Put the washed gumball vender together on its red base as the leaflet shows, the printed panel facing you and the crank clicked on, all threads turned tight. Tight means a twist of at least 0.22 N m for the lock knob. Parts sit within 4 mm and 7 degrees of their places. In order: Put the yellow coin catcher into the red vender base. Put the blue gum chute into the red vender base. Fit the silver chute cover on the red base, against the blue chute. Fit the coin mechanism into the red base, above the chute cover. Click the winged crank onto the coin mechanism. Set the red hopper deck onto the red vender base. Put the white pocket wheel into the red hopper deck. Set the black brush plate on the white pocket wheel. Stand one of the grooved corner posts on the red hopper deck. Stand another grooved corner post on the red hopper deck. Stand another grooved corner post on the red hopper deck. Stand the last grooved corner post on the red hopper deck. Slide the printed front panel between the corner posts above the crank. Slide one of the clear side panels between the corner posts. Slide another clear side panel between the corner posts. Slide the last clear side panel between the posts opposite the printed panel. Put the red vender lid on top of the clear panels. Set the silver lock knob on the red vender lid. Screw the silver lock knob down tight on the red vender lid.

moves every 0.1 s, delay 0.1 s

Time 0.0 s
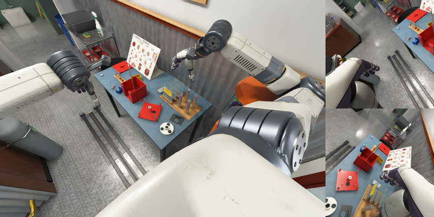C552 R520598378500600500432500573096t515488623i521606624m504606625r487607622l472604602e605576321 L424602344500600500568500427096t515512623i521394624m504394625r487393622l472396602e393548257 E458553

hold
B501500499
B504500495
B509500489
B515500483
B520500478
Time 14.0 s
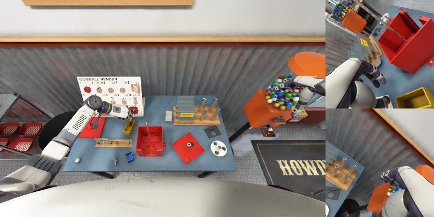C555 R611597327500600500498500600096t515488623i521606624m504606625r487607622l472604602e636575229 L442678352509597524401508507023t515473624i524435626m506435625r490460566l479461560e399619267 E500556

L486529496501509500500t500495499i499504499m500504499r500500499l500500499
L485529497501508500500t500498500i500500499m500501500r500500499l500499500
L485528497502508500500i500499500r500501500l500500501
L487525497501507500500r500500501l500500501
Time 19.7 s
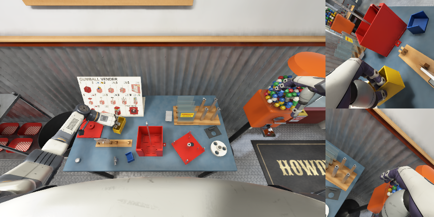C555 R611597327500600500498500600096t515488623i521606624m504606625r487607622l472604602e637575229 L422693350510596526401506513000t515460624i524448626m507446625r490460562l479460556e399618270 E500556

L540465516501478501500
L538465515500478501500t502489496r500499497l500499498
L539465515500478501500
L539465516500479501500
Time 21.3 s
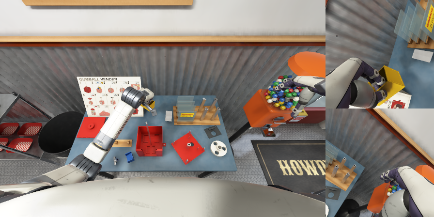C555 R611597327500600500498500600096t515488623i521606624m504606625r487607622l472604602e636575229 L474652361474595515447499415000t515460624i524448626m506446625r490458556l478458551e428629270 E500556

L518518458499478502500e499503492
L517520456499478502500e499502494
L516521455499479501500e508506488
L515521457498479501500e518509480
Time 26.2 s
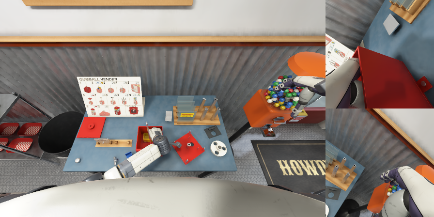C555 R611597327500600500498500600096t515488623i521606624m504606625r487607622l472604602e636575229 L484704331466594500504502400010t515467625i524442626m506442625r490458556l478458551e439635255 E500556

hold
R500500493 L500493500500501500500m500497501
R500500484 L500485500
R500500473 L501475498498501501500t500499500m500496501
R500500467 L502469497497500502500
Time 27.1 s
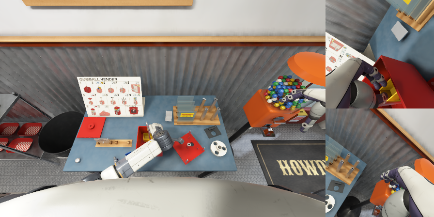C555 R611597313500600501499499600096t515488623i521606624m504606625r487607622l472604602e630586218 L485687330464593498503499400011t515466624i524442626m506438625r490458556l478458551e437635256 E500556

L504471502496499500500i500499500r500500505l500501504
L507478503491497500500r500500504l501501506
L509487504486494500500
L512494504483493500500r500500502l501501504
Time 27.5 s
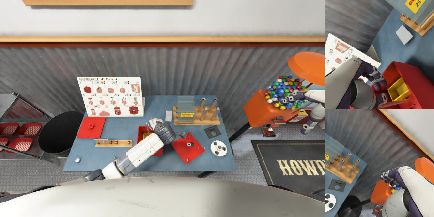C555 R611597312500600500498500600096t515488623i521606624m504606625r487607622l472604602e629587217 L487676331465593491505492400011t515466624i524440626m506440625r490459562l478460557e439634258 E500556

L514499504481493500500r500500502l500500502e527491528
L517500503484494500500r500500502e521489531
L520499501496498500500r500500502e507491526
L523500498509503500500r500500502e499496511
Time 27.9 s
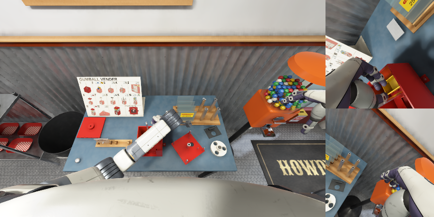C555 R611598312500600500498500600096t515488623i521606624m504606625r487607622l472604602e629587217 L493675331467589468514471405011t515466624i524440626m506440625r490460565l478461559e448631268 E500556

L525500496517507500500e497500499
L526499496519508500500e502502494
L523500496516506500500
L518500498512504500500
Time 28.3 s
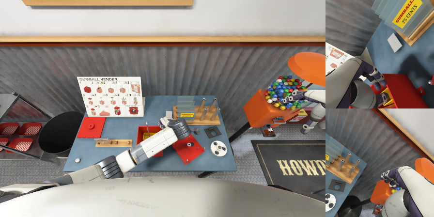C555 R611597312500600500498500600096t515488623i521606624m504606625r487607622l472604602e629587217 L502675331464593489506491401011t515466624i524440626m506440625r490460566l478461559e449631270 E500556

R500500501
L504500500
L500500500500501500500
hold
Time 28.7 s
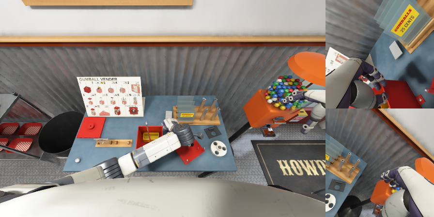C555 R611597312500600500498500600096t515488623i521606624m504606625r487607622l472604602e629587217 L506675331464593497503498400011t515466624i524440626m506440625r490460566l478461559e450631268 E500556

hold
B500497500
B500489500
B500477500
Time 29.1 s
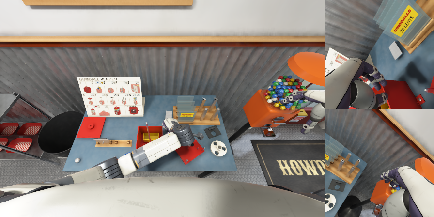C555 R611597312500600500498500600096t515488623i521606624m504606625r487607622l472604602e630587217 L506675331464593498502498400011t515466624i524440626m506440625r490460566l478461559e450631268 E500556

B500464501
B500453501
B500444501
B500437501
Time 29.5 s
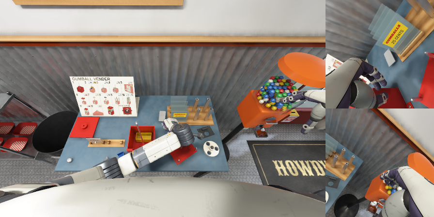C555 R611597312500600500498500600096t515488623i521606624m504606625r487607622l472604602e627587217 L506675331464593498502498400011t515466624i524440626m506440625r490460566l478461559e447631268 E500556

B500433501
B500431501
B500432501
B500435501
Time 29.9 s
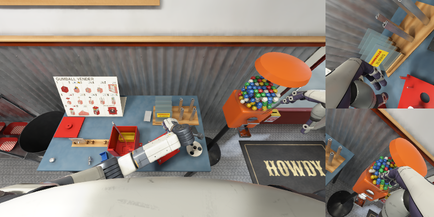C555 R611597312500600500498500600096t515488623i521606624m504606625r487607622l472604602e630587217 L506675331464593498502498400011t515466624i524440626m506440625r490460566l478461559e450631268 E500556

B500439500
B500446500
B499455500
B499466501
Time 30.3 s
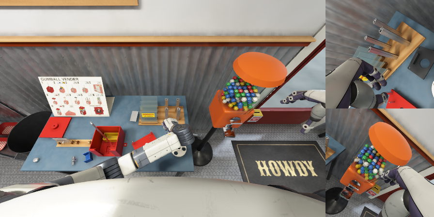C555 R611598312500600500498500600096t515488623i521606624m504606625r487607622l472604602e626587217 L505675331464593498502498400011t515466624i524440626m506440625r490460566l478461559e446631268 E500556

B500479501
B501491500
hold
hold
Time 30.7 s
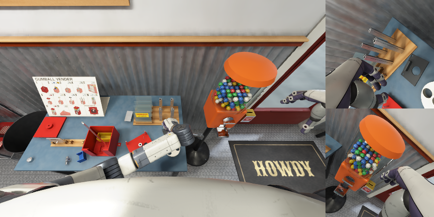C555 R611598312500600500498500600096t515488623i521606624m504606625r487607622l472604602e628587217 L505675331464593498502498400011t515466624i524440626m506440625r490460566l478461559e448631268 E500556

hold
hold
hold
hold
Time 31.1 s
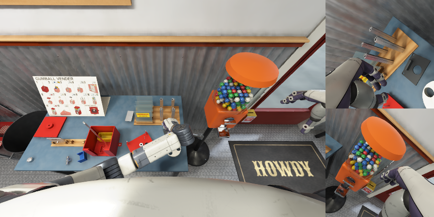C555 R611597312500600500498500600096t515488623i521606624m504606625r487607622l472604602e630587217 L506675331464593498502498400011t515466624i524440626m506440625r490460566l478461559e450631268 E500556

hold
hold
hold
hold
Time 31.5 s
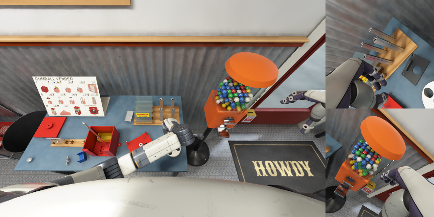C555 R611597312500600500498500600096t515488623i521606624m504606625r487607622l472604602e629587217 L506675331464593498502498400011t515466624i524440626m506440625r490460566l478461559e450631268 E500556

L492502493500499499500t500503500i500497500m500497500
L480504486501498499500
L465507476501497498500
L455508470502496497500
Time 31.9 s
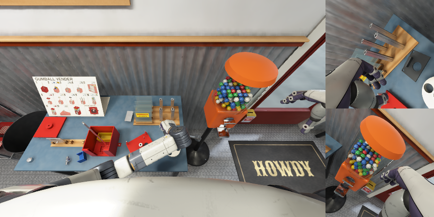C555 R611598312500600500498500600096t515488623i521606624m504606625r487607622l472604602e629587217 L502676328465594497503498400015t515468624i524438626m506438625r490460566l478461559e446632266 E500556

L450509465502496496500
L448510464502495497500e446500465
L449510464501495497500e447495466
L450510465501495497500e448490467
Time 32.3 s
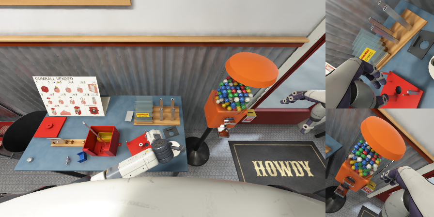C555 R611597312500600500498500600096t515488623i521606624m504606625r487607622l472604602e630587217 L483680314470595498510501400017t515469624i524437626m506437625r490460566l478461559e428634253 E500556

L449510464501496497500
L448510464502496497500
L448510464501495497500
L449510464501495497500
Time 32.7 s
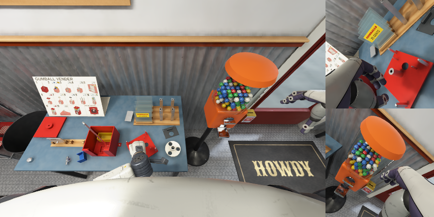C555 R611598312500600500498500600096t515488623i521606624m504606625r487607622l472604602e629587217 L464683300474597499515503401017t515469624i524437626m506437625r490460566l478461559e408629239 E500556

L450510464501495497500e453468473
L449511465502496496500e454464477
L448510466502495496500e457461480
L447510468502495497500e461459483
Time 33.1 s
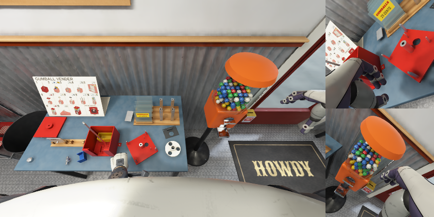C555 R611597312500600500498500600096t515488623i521606624m504606625r487607622l472604602e629587217 L444687286479598499521504402017t515469624i524437626m506437625r490460566l478461559e390617228 E500556

L445510474502495497500
L441511481502495496500
L439511493502495496500
L439510503502495496500
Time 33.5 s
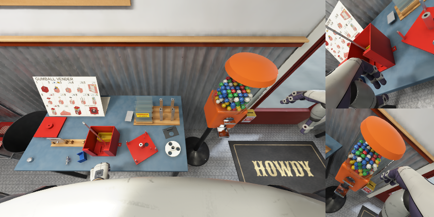C555 R611598312500600500498500600096t515488623i521606624m504606625r487607622l472604602e629587217 L423692277484599501528505404017t515469624i524437626m506437625r490460566l478461559e376601223 E500556

L440509514502495497500
L443508521502495497500e484475514
L445508527502495497500e488481515
L444508529503495497500e491485514
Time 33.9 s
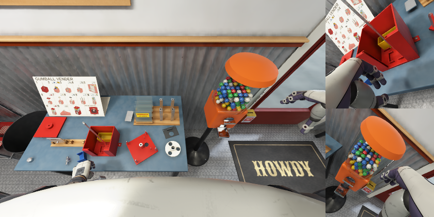C555 R611598312500600500498500600096t515488623i521606624m504606625r487607622l472604602e629587217 L401695282488599503535507406017t515469624i524437626m506437625r490460566l478461559e368589226 E500556

L445507530503495497500
L448507528502496498500
L457505524502496498500
L467504517
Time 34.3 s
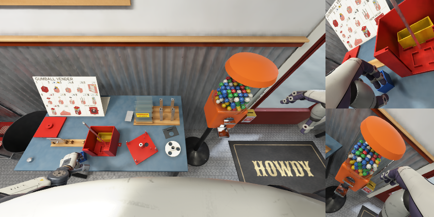C555 R611597312500600500498500600096t515488623i521606624m504606625r487607622l472604602e629587217 L380698293492600505540508409017t515469624i524437626m506437625r490460566l478461559e365584230 E500556

L482502509501498499500
hold
hold
hold
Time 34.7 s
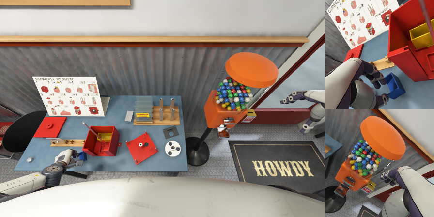C555 R611597312500600500498500600096t515488623i521606624m504606625r487607622l472604602e629587217 L373699296493600506543509410017t515469624i524437626m506437625r490460566l478461559e365584231 E500556

hold
L500506500
L500512500
L500518500
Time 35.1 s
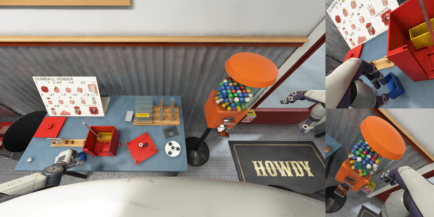C555 R611597312500600500498500600096t515488623i521606624m504606625r487607622l472604602e629587217 L373699296493600506543509410017t515469624i524437626m506437625r490460566l478461559e365585231 E500556

L500520501
L499518501
L499514501
L500508500
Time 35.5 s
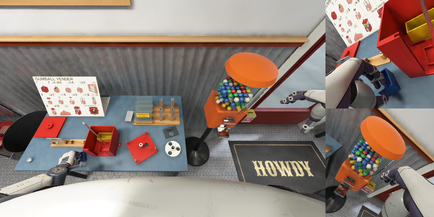C555 R611597312500600500498500600096t515488623i521606624m504606625r487607622l472604602e629587217 L373707296493600506543509410017t515469624i524437626m506437625r490460566l478461559e368591230 E500556

hold
hold
Lt500494500i500506500m500505500
hold
Lt500494500i500506500m500505500
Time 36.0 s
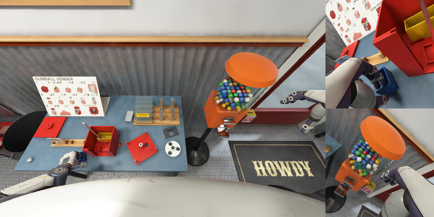C555 R611597312500600500498500600096t515488623i521606624m504606625r487607622l472604602e629587217 L373709296493600506543509410016t515469624i524437626m506438625r490460566l478461559e370593230 E500556

Lt500495500i500506500m500505500
Lt500495500i500506500m500505500
Lt500495500i500505500m500505500
Lt500497499i499503499m500501499
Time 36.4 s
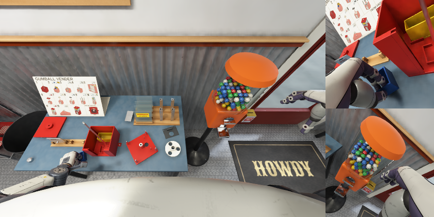C555 R611597312500600500498500600096t515488623i521606624m504606625r487607622l472604602e629587217 L373708296493600506543509410001t515461625i524446626m506445626r490460566l478461559e369593230 E500556

Lt501493497i498504498m500502498r500500498l500500499
Lt501488495i498506497m499504497r500500497l501500497
Lt502486495i499502498m499505497
L500499500t503487495r500500497l501499497
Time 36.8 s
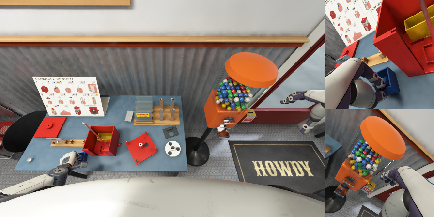C555 R611597312500600500498500600096t515488623i521606624m504606625r487607622l472604602e629587217 L373708296493600506543509410000t514462625i523450626m506446625r490460564l479461558e369593230 E500556

L500494500t503488496i500501499r500500497
L500487500i500501499l500500498
L503478497500497500500i500501499r500500497l500500498
L507471493500493499500
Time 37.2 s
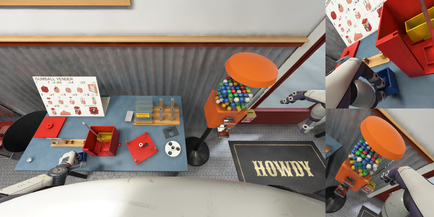C555 R611597312500600500498500600096t515488623i521606624m504606625r487607622l472604602e629587217 L373706296493600506543509410000t514461624i523450626m506446625r490460561l479460555e368591230 E500556

L513465489500487498500i500501499r500499497l500499498e487472504
L516461485500482497500e487470506
L519459483499480497500
L520460483499479497500i499501499r500499498l500499498
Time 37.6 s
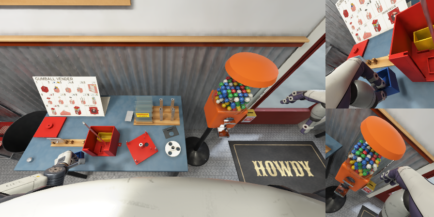C555 R611597312500600500498500600096t515488623i521606624m504606625r487607622l472604602e629587217 L377695294494600506553508416000t514461624i523450625m506446625r490459558l479459553e364581231 E500556

L521464486499479497500
L522468490500479497500
L526472495500480497500i500501499r499498499
L532477500500480496500
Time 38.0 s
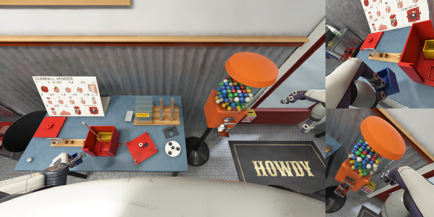C555 R611597312500600500498500600096t515488623i521606624m504606625r487607622l472604602e629587217 L385679287497600504577505436000t514461624i523450626m506446625r490458556l478458551e361573232 E500556

L538485507500480496500
L540492514501479497500
L537497522501479498500
L531500528501479497500e532558509
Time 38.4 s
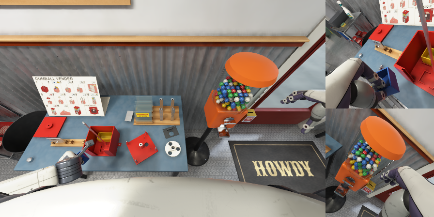C555 R611597312500600500498500600096t515488623i521606624m504606625r487607622l472604602e629587217 L397672288500600504590502456000t514461624i523450626m506446625r490457556l478458551e365585231 E500556

L522501536501480497500e532550518
L514501541502480498500e531542523
L507504541502482498500
L503510535502484498500
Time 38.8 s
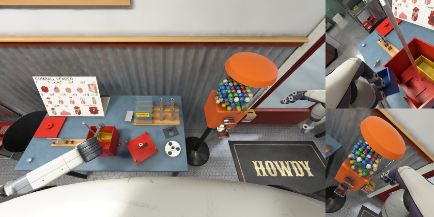C555 R611597312500600500498500600096t515488623i521606624m504606625r487607622l472604602e629587217 L408672302502600507599499485000t514461624i523450626m506446625r490457556l478458551e377606236 E500556

L500521522501490499500
L500531511
L500538503
L500538501t504487496i500501499e511510501
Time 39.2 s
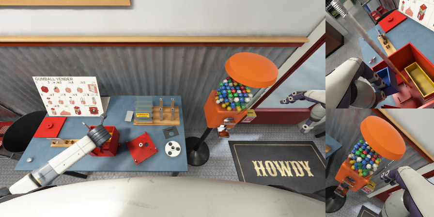C555 R611598312500600500498500600096t515488623i521606624m504606625r487607622l472604602e629587217 L409680312503600508600497501000t514461624i523450626m506446625r490457556l478458551e386615242 E500556

L500533500e508508501
L500524500e506505501
L500513500
hold
